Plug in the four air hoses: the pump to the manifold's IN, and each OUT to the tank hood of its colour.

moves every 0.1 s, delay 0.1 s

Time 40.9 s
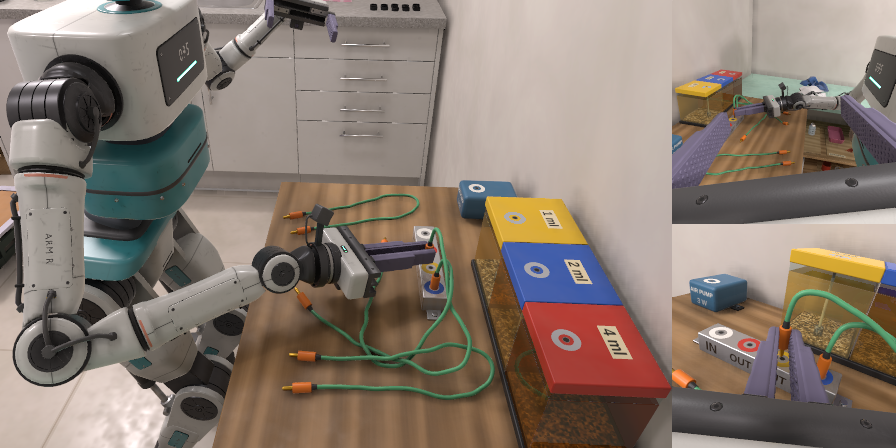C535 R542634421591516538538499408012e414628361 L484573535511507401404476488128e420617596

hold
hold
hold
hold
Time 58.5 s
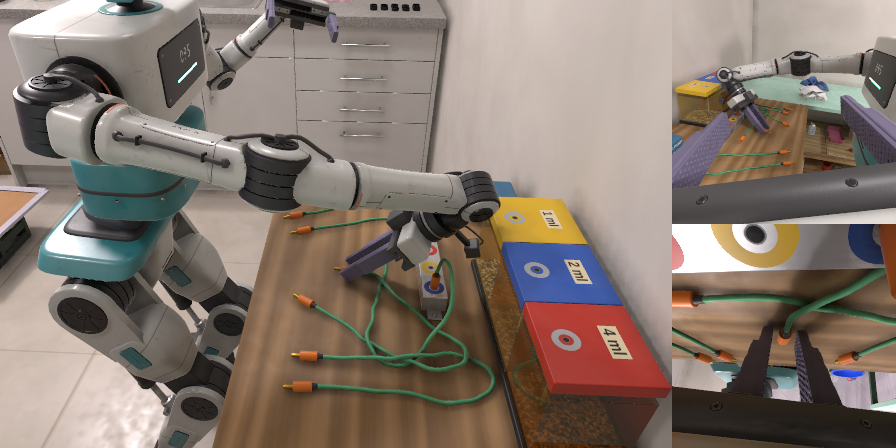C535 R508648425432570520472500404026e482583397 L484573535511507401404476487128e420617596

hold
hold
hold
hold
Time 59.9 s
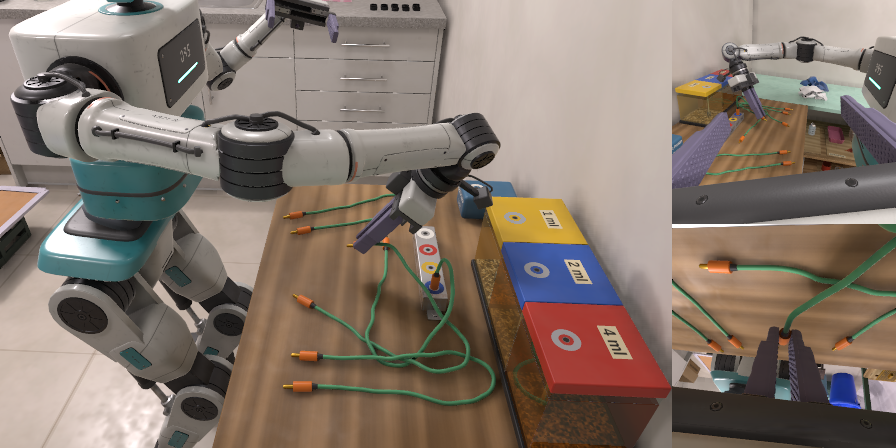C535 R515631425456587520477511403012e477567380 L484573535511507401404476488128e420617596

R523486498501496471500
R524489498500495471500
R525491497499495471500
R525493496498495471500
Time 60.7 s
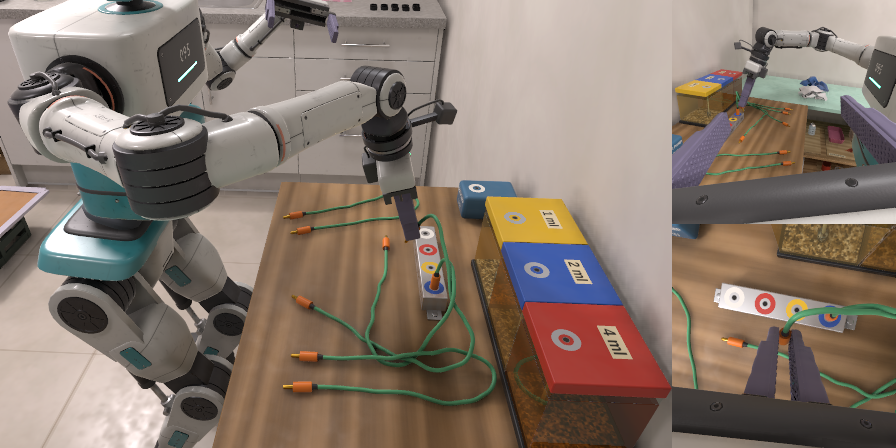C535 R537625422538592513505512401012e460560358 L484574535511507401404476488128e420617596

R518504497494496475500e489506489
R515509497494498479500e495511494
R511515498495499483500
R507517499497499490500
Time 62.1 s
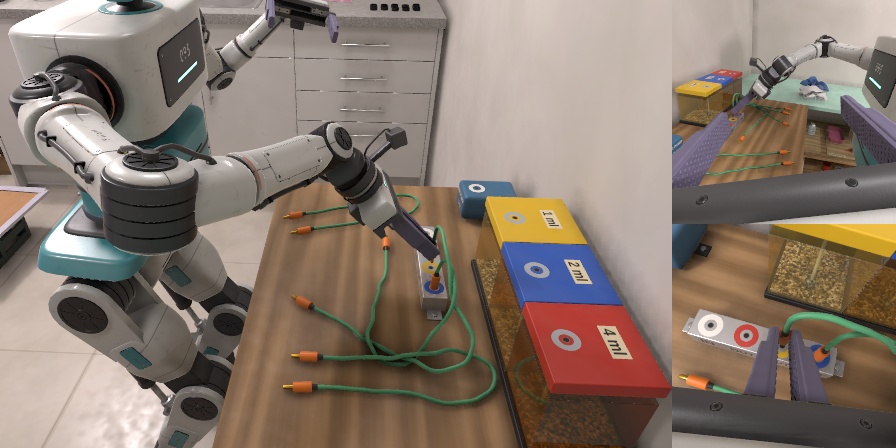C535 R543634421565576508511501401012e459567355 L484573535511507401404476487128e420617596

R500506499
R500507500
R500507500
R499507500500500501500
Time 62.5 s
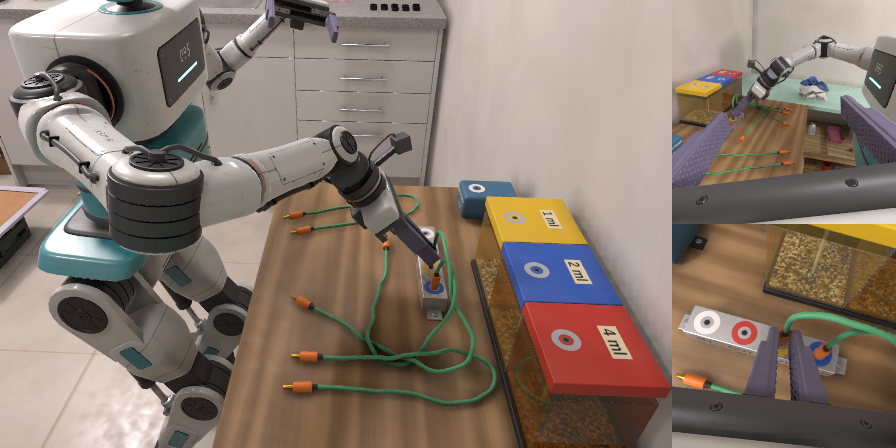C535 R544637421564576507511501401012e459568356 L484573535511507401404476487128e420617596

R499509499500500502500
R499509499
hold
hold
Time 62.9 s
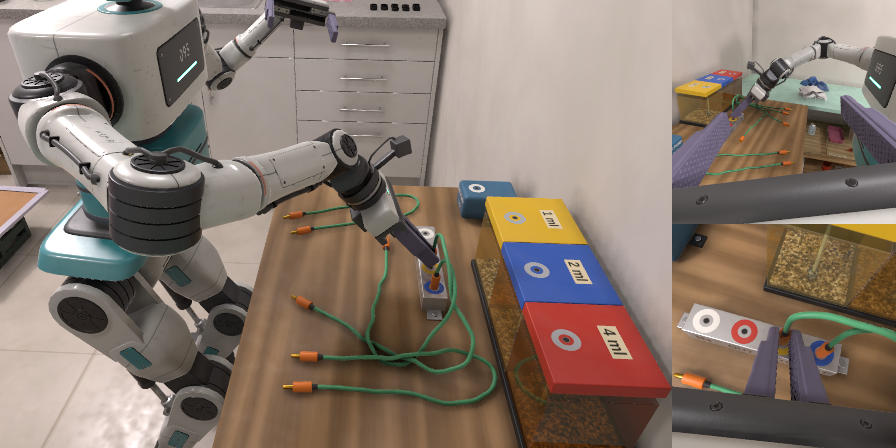C535 R544637421564576508511501401012e459568356 L484573535511507401404476487128e420617596

R498512498
R498516498500501503500
R497518498499501505500
R496521497499501506500
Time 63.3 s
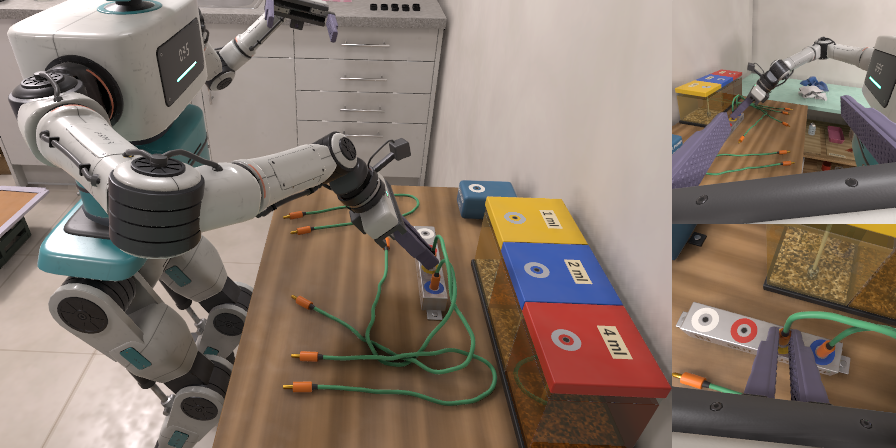C535 R544638421564577507510501401012e459569356 L484573535511507401404476487128e420617596

R496522497
R496520497
R497515498500500504500
R499510499500500502500
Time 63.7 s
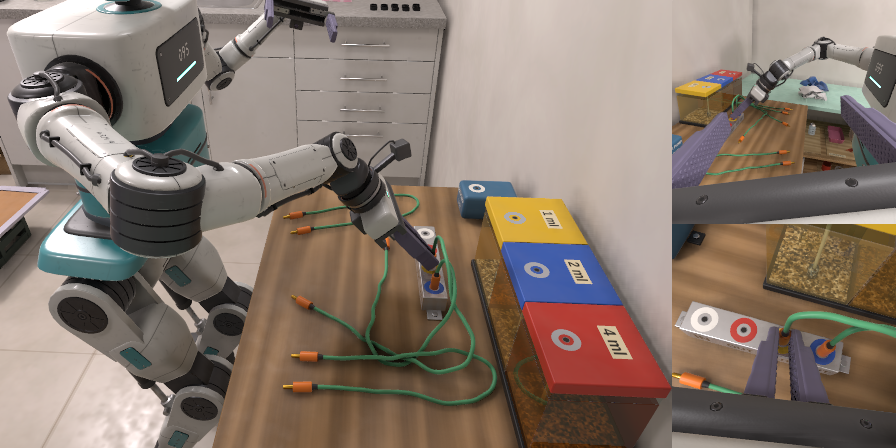C535 R544639421564577508510501401012e459569356 L484574535511507401404476487128e420617596

R500506499500500501500
R500502500500500501500
R500500500
R500499500500500500500
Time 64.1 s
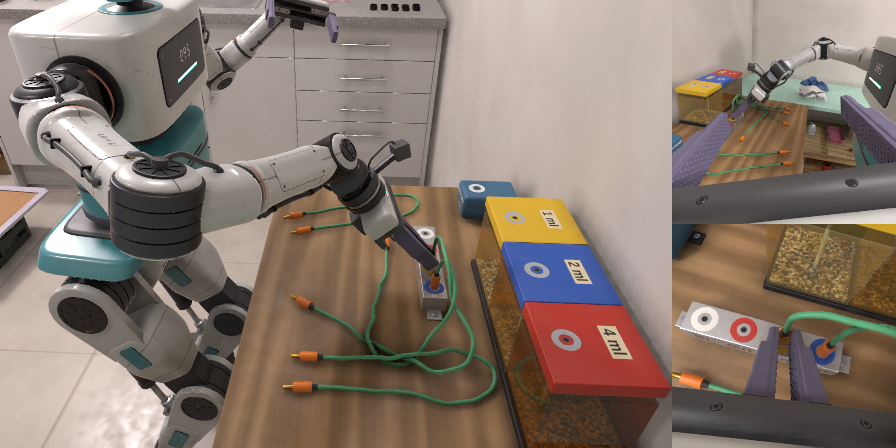C535 R544639421564577508510501401012e459569356 L484574535511507401404476487128e420617596

hold
hold
R500503499500500501500
R499507499499500502500
R498512498499500503500
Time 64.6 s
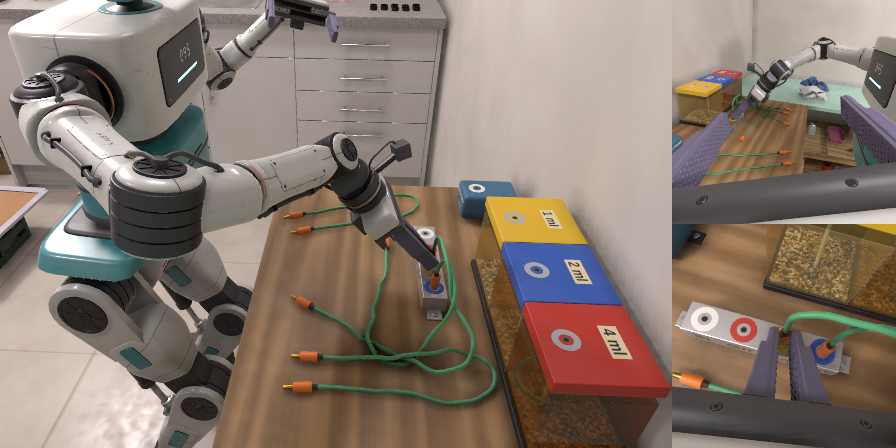C535 R544639421564577508511501401012e459569356 L484573535511507401404476487128e420617596

R497516498499501504500
R496521497500501505500
R495524497500501506500
R495525497
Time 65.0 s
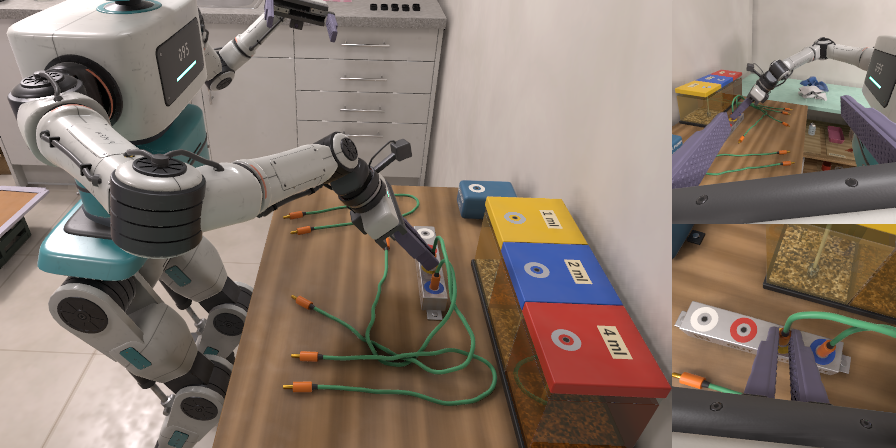C535 R544639421564577508510502401012e459570356 L484573535511507401404476487128e420617596

hold
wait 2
R497515498499500504500
R498508499499500502500
R499503499500500500500e499497499
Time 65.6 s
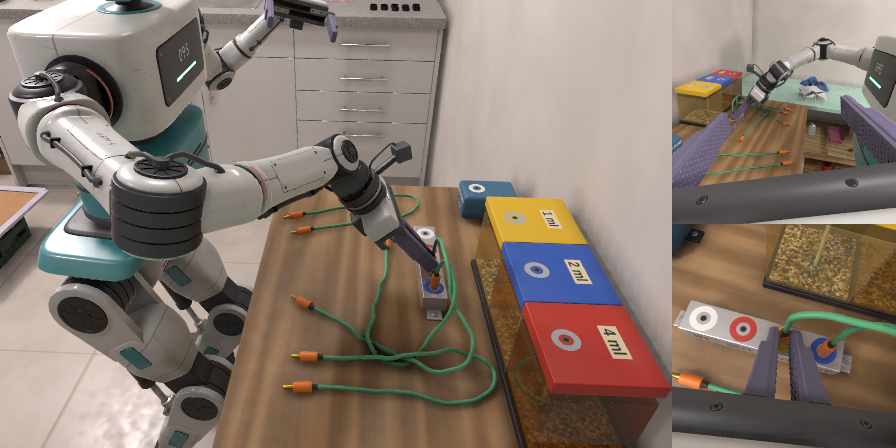C535 R544640421563577507510501401012e459570356 L484574535511507401404476487128e420617596

R500499500500499500500
R500497500
R500495500
R500495500500500499500
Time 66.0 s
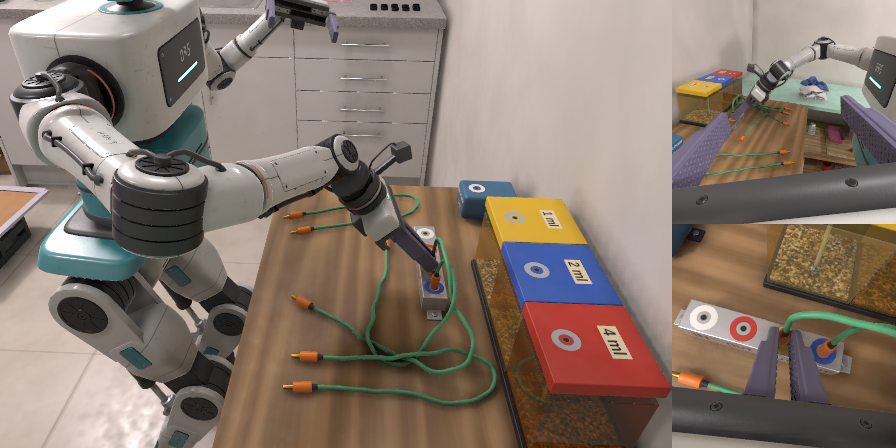C535 R544640421563577508511501401012e459569356 L484574535511507401404476487128e420617596

hold
hold
R500497500500500499524
R500499500
hold
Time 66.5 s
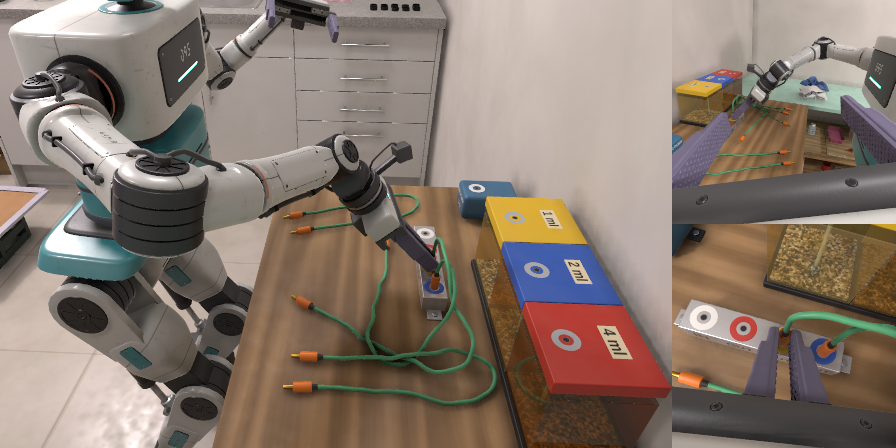C535 R544639421564577508511501401023e459569356 L484573535511507401404476487128e420617596

hold
R499503499
hold
hold
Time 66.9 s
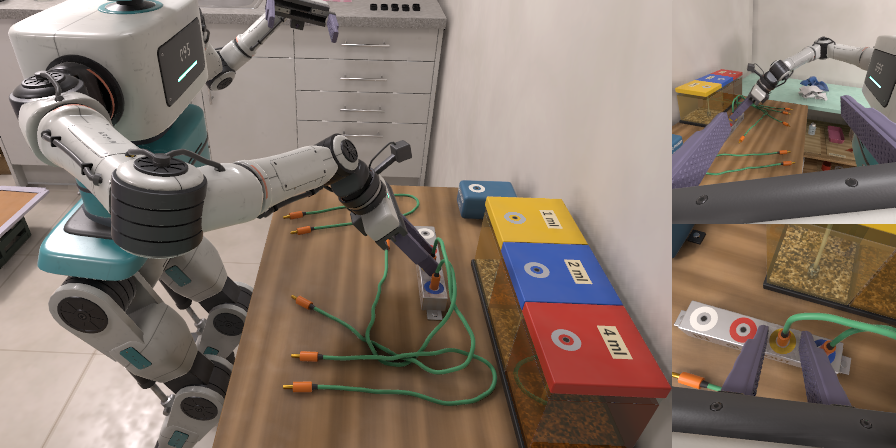C535 R544639421564577508511501401036e459569356 L484573535511507401404476487128e420617596

hold
hold
R491489499
R481477498
R473468497
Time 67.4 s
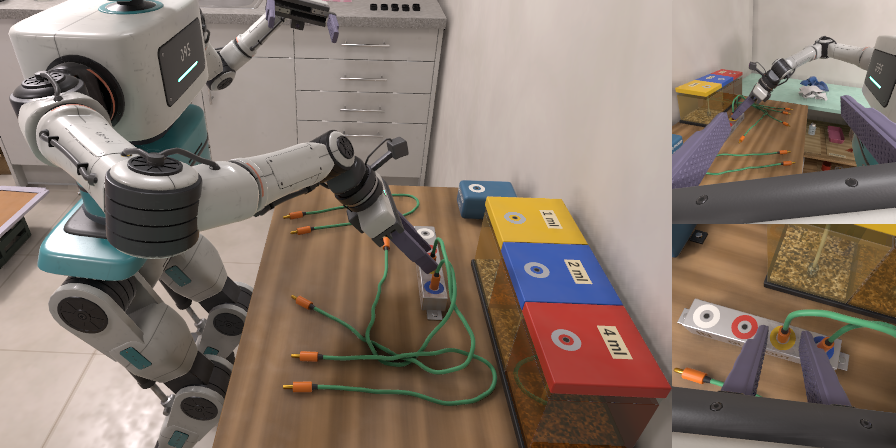C535 R540635420564577508511501401036e456567354 L484574535511507401404476488128e420617596

R469465495500501502500
R468469488501502511500
R469478481502502521500
R472487476503502527500
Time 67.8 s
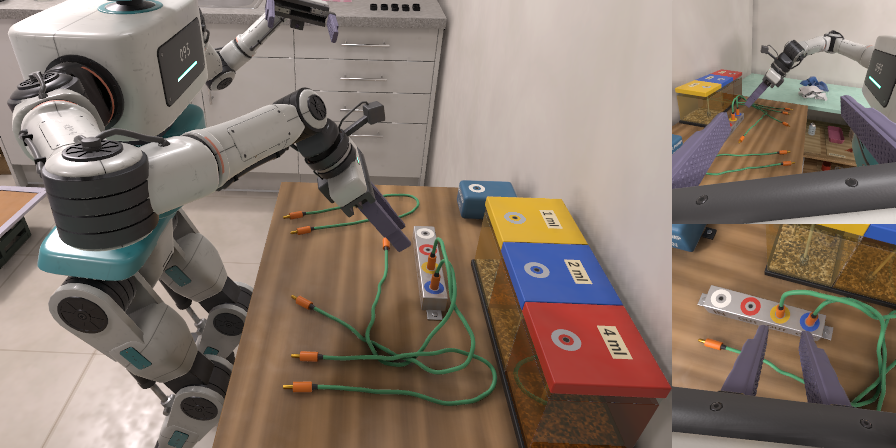C535 R526622415552585508508504400036e448560349 L484573535511507401404476488128e420617596

R475493473503503529500
R476497470502503530500
R477499468501503531500
R477501466500504531500e514493511
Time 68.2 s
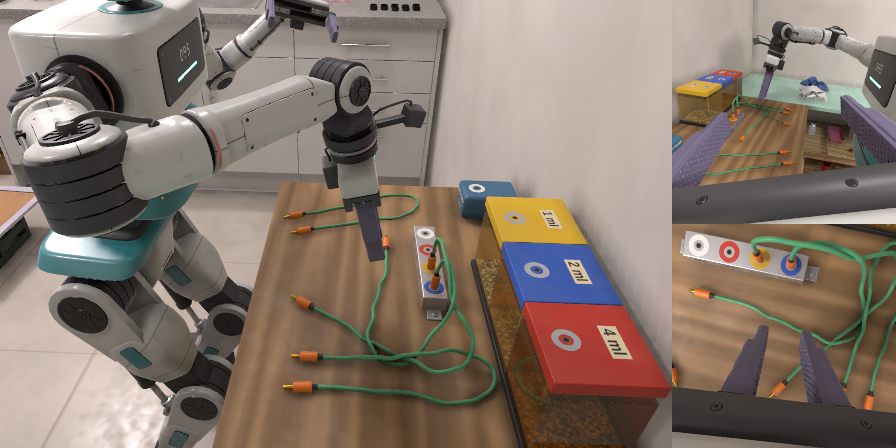C535 R515620402510599509501509400036e449557350 L484573535511507401404476487128e420617596

R477503465499504530500e516497512
R478504466499504529500e520503514
R478509467498504529500e524507517
R479513468497503528500
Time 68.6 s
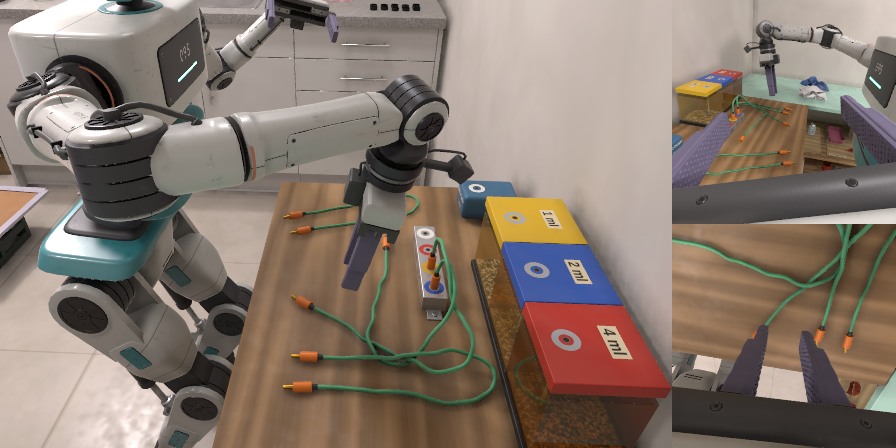C535 R506622387467594509491507401036e457558356 L484573535511507401404476487128e420617596

R480517471496502525500
R482523477497501517500
R486527484498501508500
R490524491
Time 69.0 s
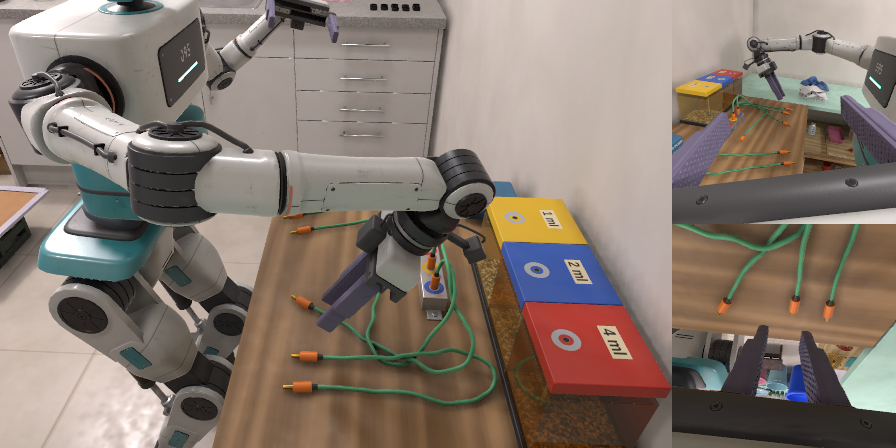C535 R498631377443582508487500401036e463564360 L484574535511507401404476487128e420617596

R494519496
R497511499
hold
hold
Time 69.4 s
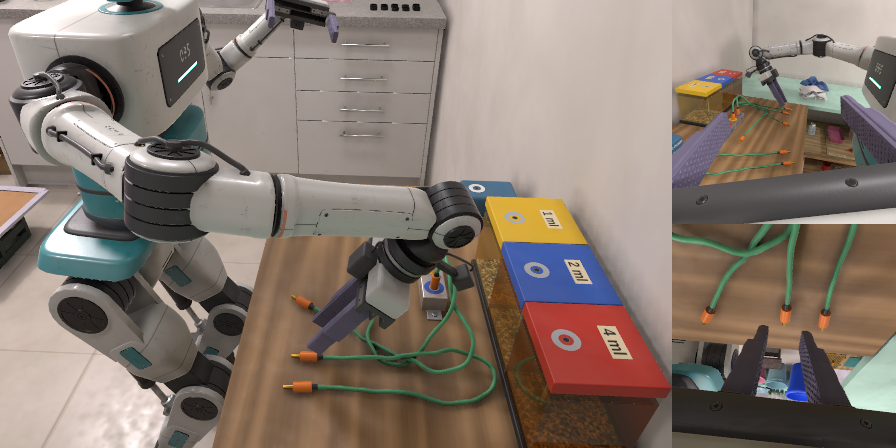C535 R496636376443582507487500401036e462567358 L484573535511507401404476487128e420617596

hold
R498511501500499500490
R495521501500497500500
R493524501
R494521500
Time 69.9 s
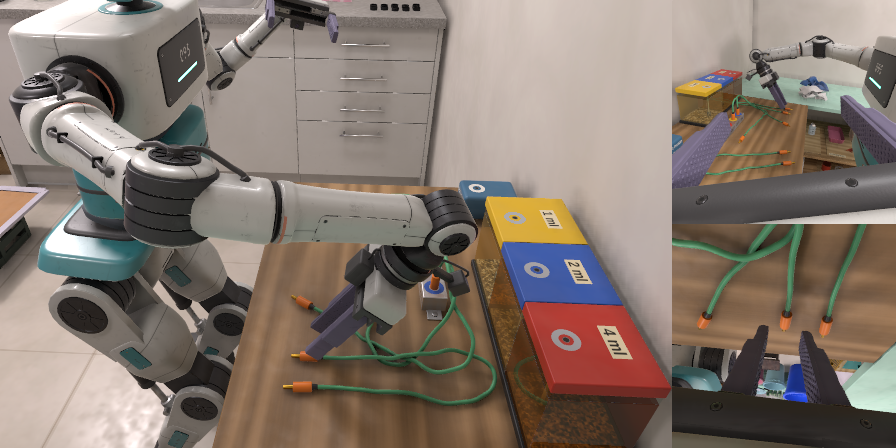C535 R495642376443582506490500400026e461569358 L484574535511507401404476487128e420617596

R496516500
R498510501
R499505501
hold
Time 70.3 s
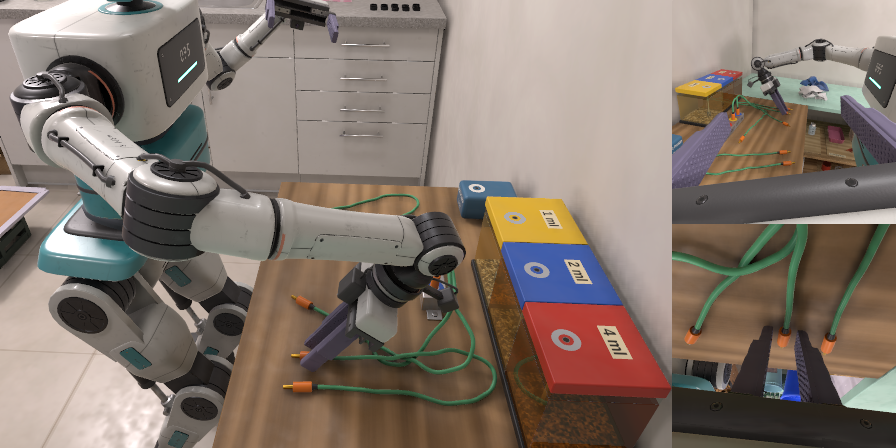C535 R493648377443582506490500400026e461571358 L484574535511507401404476487128e420617596

R500501500500500500474
hold
hold
hold
hold
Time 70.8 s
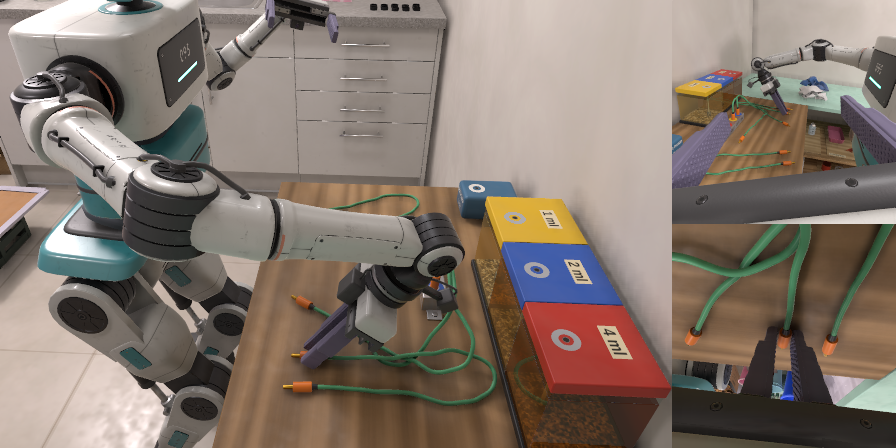C535 R493648377443582506490500400012e461571358 L484574535511507401404476487128e420617596

hold
hold
hold
R500491500e500492500 Le499500500
R502480502
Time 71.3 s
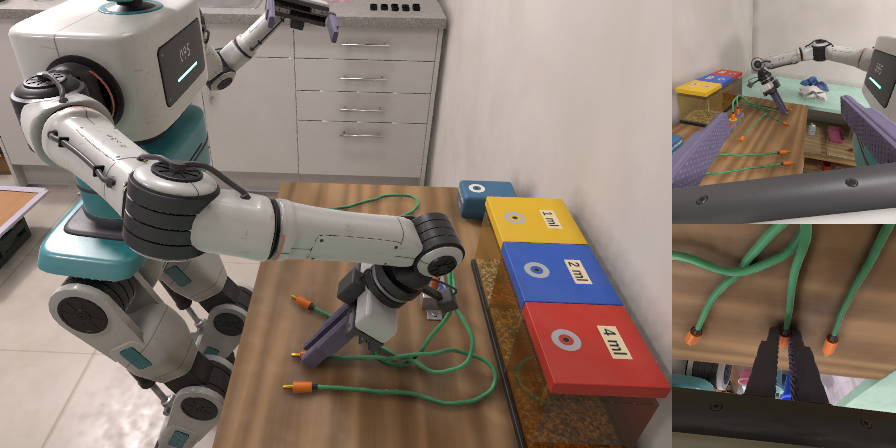C535 R493647377443582506490500401012e461570358 L484574535511507401404476487128e420617596

R507470508502499497500
R512467515503499494500
R518466522506498487500
R523468527508497480500
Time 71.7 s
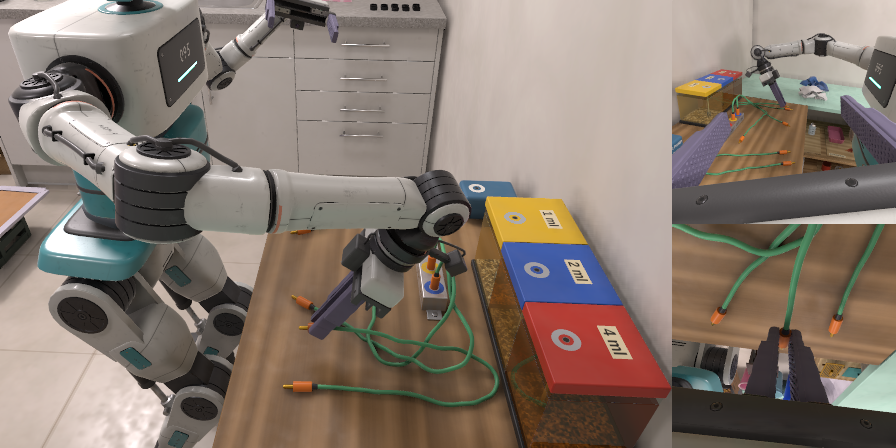C535 R498633383452587509493506400012e459564356 L484574535511507401404476488128e420617596

R527473530509496476500
R530477533509495474500
R532481535509495473500
R533485536508495473500e487494492
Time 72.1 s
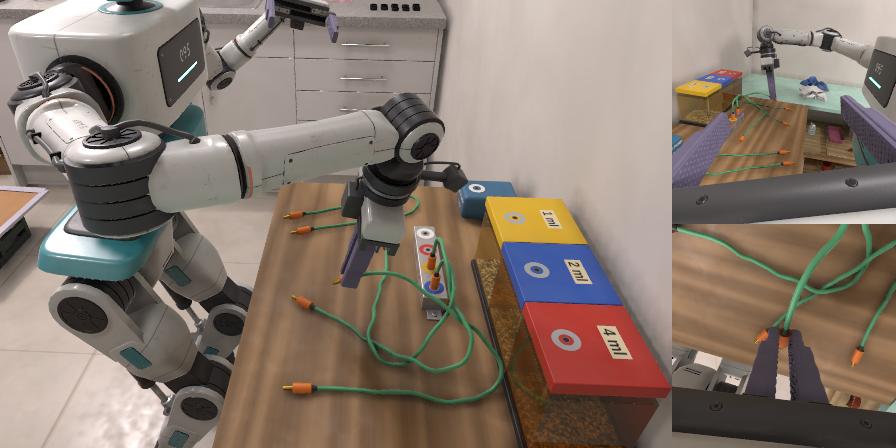C535 R511623397487598518505519402012e452560351 L484574535511507401404476488128e420617596

R534489537506494473500
R535493537505494472500
R534497537504495472500
R533500535503495472500
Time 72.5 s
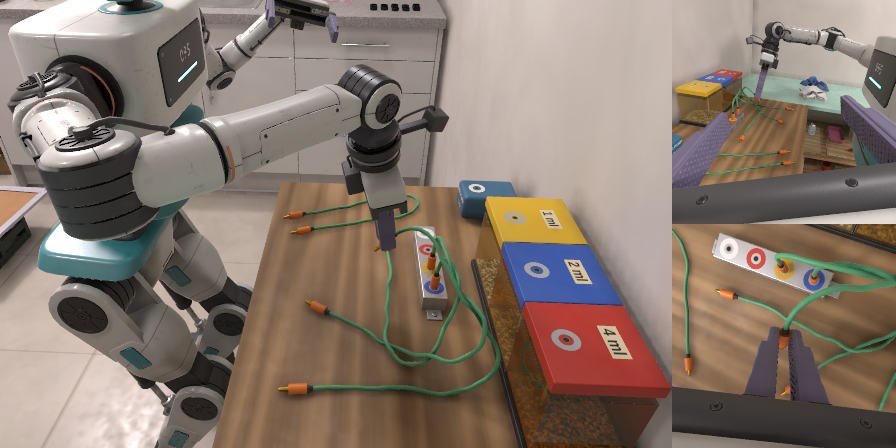C535 R526619413526593526521521405012e450560350 L484573535511507401404476488128e420617596

R531504533501496471500
R529507530500496471500
R526510527500496472500
R523513523500497474500
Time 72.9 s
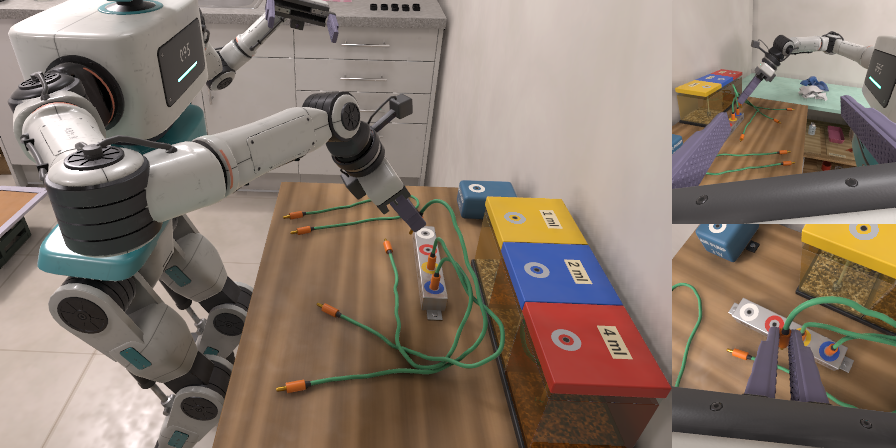C535 R539622427560575529534509406012e451565349 L484573535511507401404476487128e420617596

R517518519499498479500
R513522515499499486500
R507521509499500492500
R503518502
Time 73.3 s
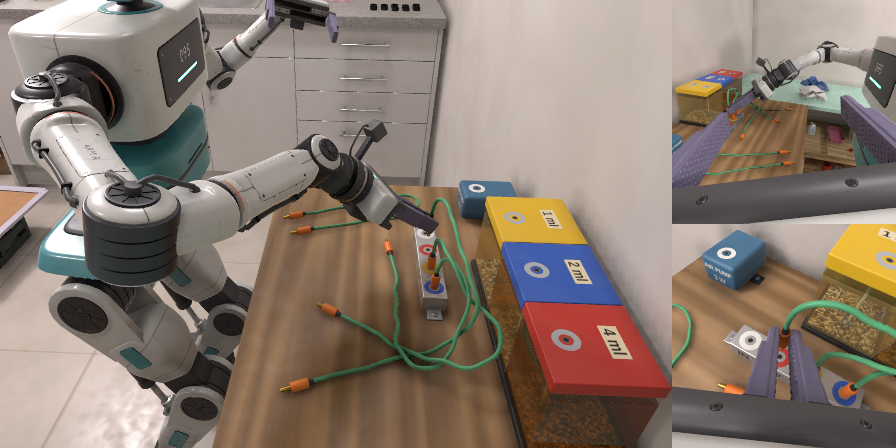C535 R544630434575559530537500407012e454575352 L484574535511507401404476487128e420617596

R500511499
hold
hold
hold
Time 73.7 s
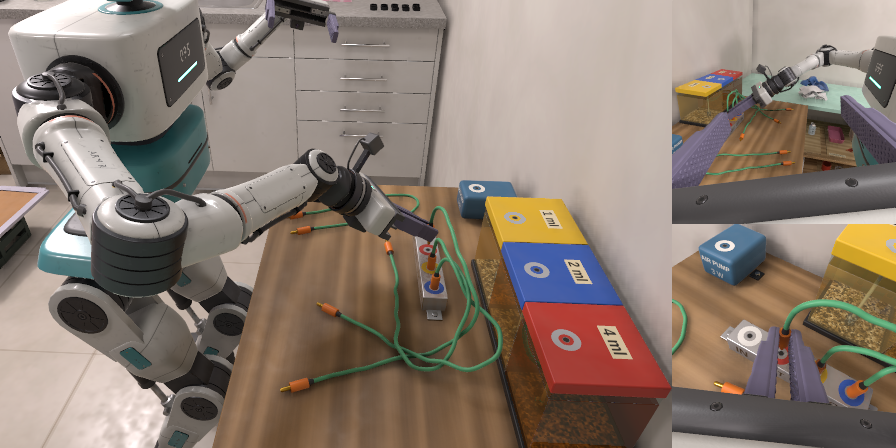C535 R544633434575559530537500407012e454577352 L484574535511507401404476487128e420617596

hold
R501503500
R501506500
R501507500
R500507500
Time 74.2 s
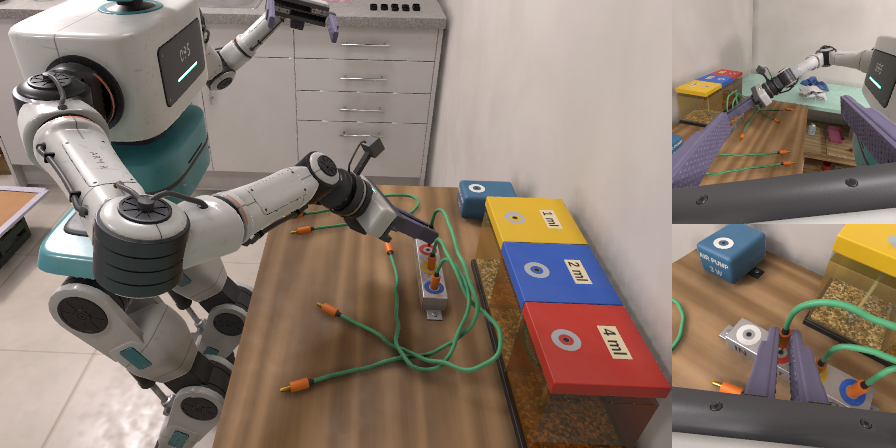C535 R545635434575559530537500407012e454578352 L484574535511507401404476487128e420617596

R500506500
R500506500
R499508499500500501500
R499511499e502501502
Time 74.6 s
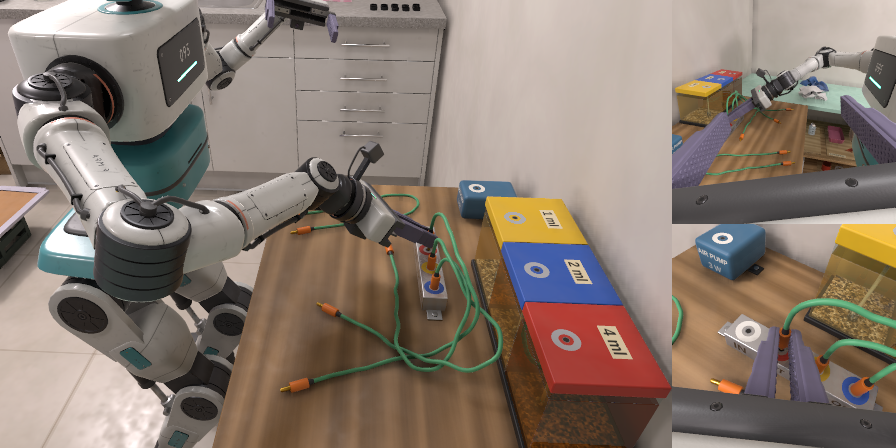C535 R544637434575559530537500407012e454580352 L484573535511507401404476487128e420617596

R500509499e503497502
Re502498501
hold
hold
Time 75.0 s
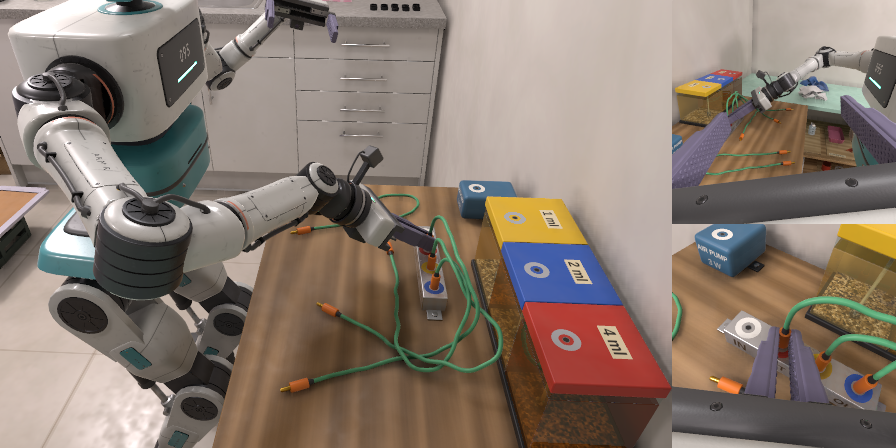C535 R544638434575559530537500407012e454579352 L484573535511507401404476487128e420617596

R499509499499501503500
R499513498
R498517498499501504500
R498520497499501505500
R497524497498501506500
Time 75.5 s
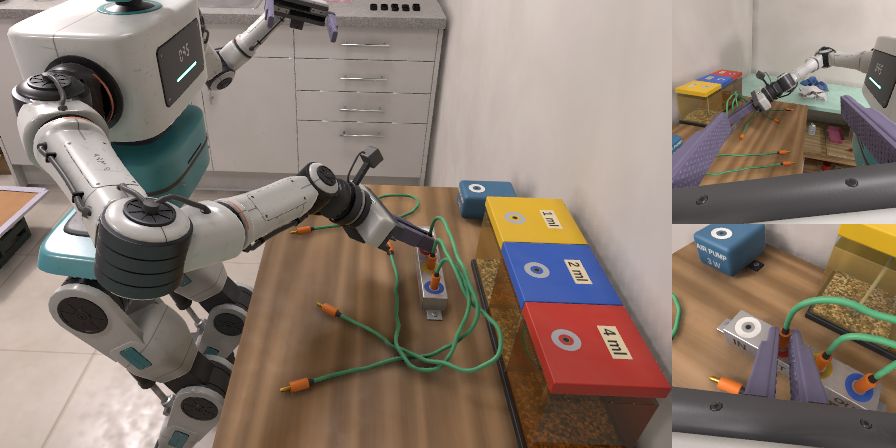C535 R544638434575559530536500407012e455579353 L484573535511507401404476487128e420617596

R496526496498501507500
R496524496
R497522497
R498515498499501504500
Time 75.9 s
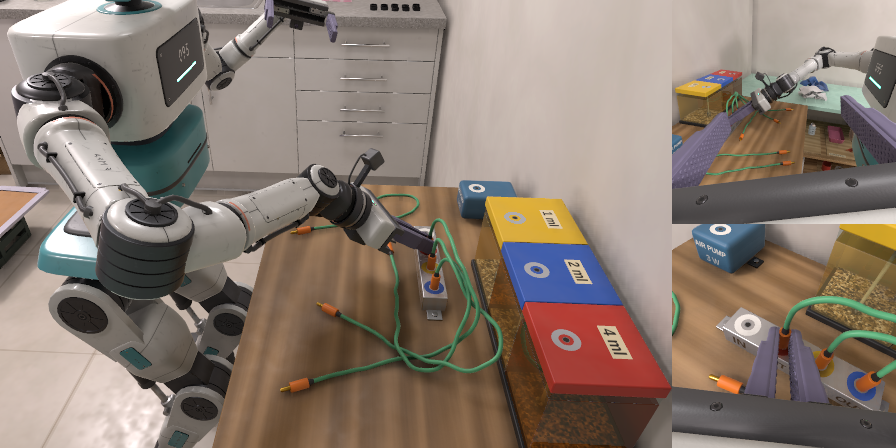C535 R545639434575559529536500407012e455580353 L484573535511507401404476487128e420617596

R499508499499500502500
R500503499500500501500
R500499500500499500500
R500497500
